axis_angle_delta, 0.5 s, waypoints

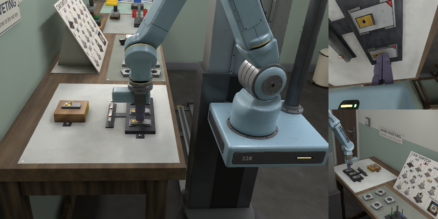R 125 -372 37, 0 0 -100, 1 100 0, 0. Camera 950 -388 510, -87 9 -48, 8 100 5

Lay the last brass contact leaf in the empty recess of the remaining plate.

position: 0.0 0.0 -0.2
